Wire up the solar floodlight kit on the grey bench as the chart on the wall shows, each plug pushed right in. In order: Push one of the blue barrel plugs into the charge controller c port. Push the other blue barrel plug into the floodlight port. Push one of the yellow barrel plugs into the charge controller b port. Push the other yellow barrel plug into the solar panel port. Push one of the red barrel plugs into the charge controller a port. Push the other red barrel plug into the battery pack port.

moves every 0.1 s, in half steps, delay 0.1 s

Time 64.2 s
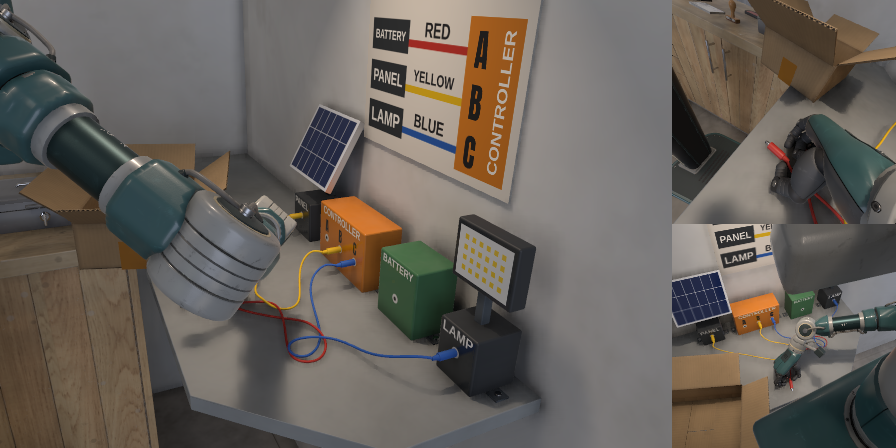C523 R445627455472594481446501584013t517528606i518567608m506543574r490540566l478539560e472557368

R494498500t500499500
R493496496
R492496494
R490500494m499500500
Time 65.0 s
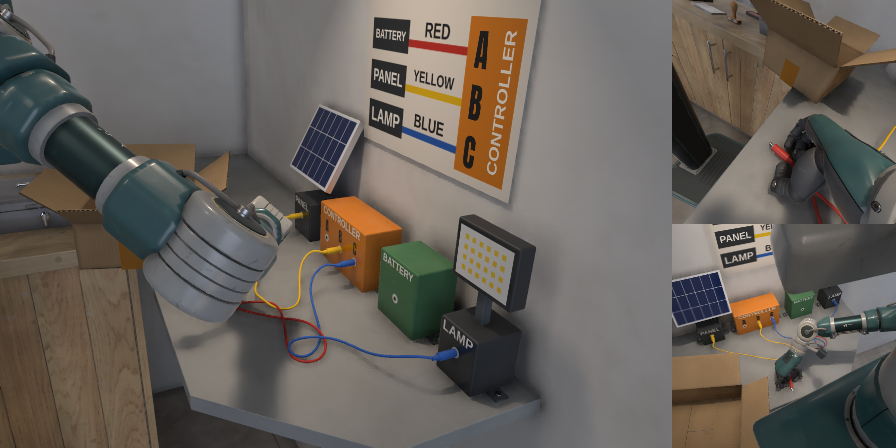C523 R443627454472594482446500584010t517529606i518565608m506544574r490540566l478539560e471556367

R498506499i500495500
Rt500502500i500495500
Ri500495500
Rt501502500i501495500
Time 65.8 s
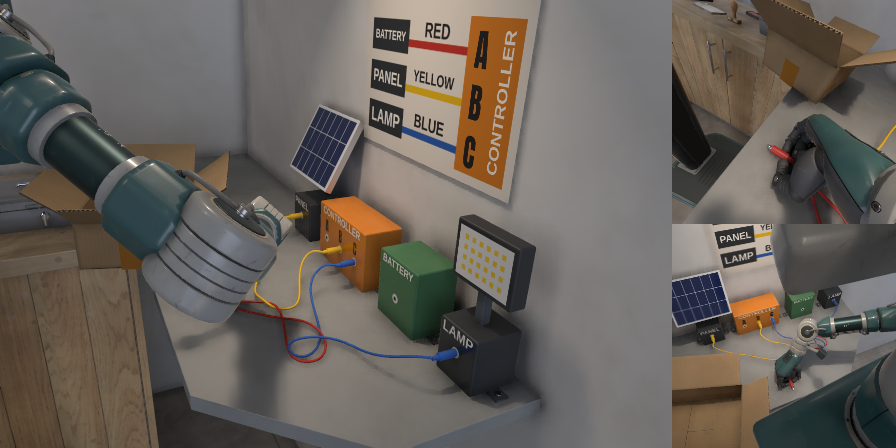C523 R443627454472594482446500584000t518535605i519556606m506544572r490540565l479539558e471556367

R498498499t502517491i503484490m500500497r500500497
R497488497t503519490i504482489m500500497r500500497l501500497
R498474499m500500497r500500497
R496466501i504482488m500500497r500500497l500500498
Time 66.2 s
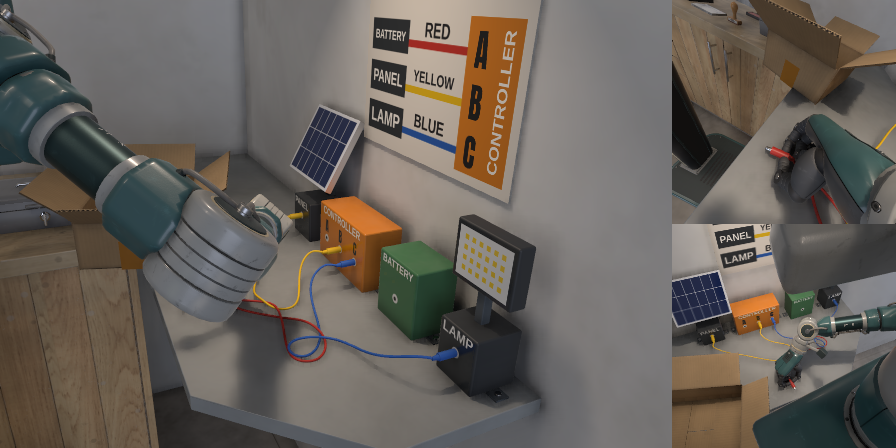C523 R444624453472594482446501584000t517536605i519556607m506544569r490540561l479539555e472555366

R497476503m500500497r500500497l500500498
hold
R496498501m500500497r500501498l500501498
hold
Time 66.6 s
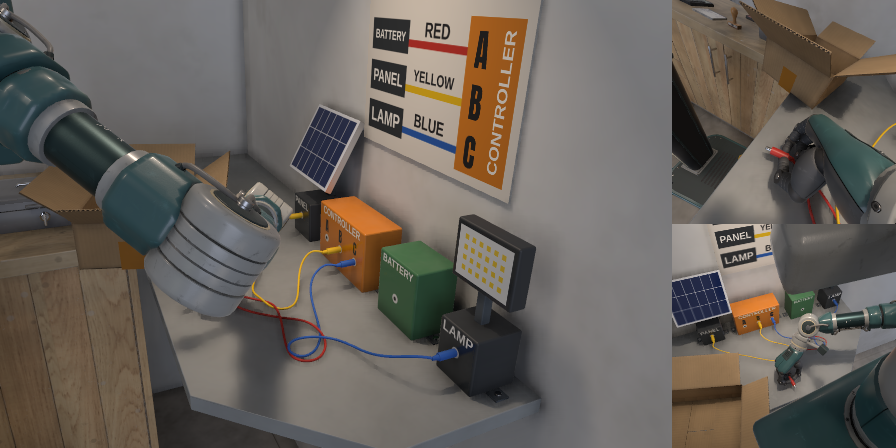C523 R443621453472594481446501584000t517536605i519556608m506544565r490540558l479540553e472554366

R498496500
R504482507500492500500i504482487m500501498r499501499l500501499
R514468515500480500500
R528472530501462498500
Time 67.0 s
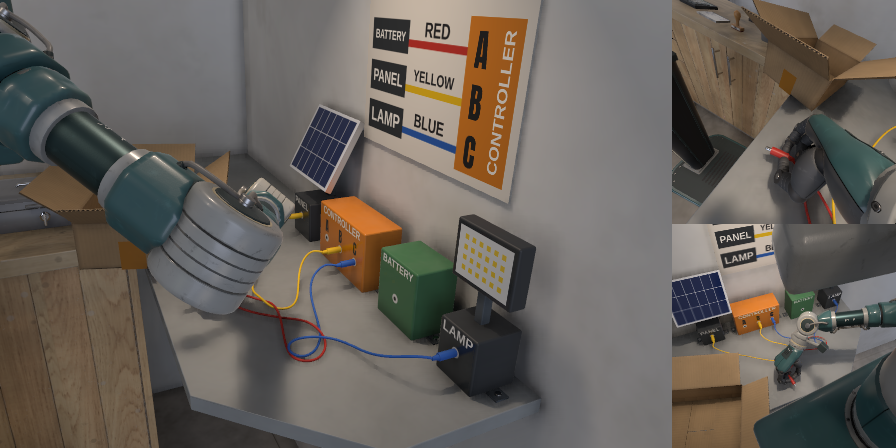C523 R445618455473594480441500580000t517536605i519556608m506545563r490541557l478541552e474553368

R539484539501448496500r500501499l500501499
R542492543501442496500
R542496543501440498500
R543496540501440498500
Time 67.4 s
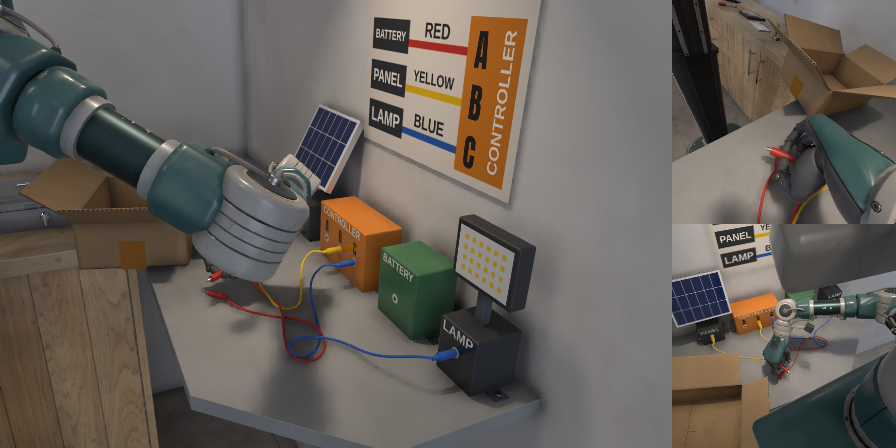C523 R455616463485595473413501550000t517536605i519556608m506545562r490542556l478542551e479554388

R543496540501440496500
R542496541503440495500
R542496541503440495500
R543496540503440495500
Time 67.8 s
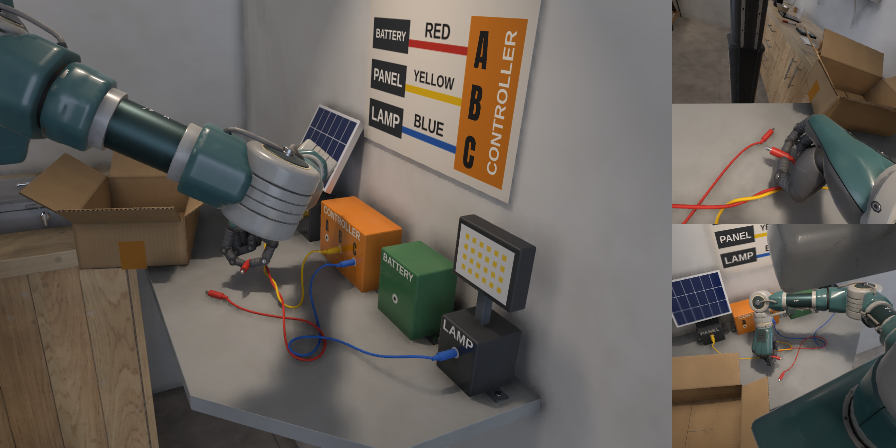C523 R466615472500596471400502507000t517536605i519556608m506545562r490542556l478542551e481552409

R543496538503440495500
R539496538501440496500
R534496535501440496500e490462581
R524496531503440495500e490460567
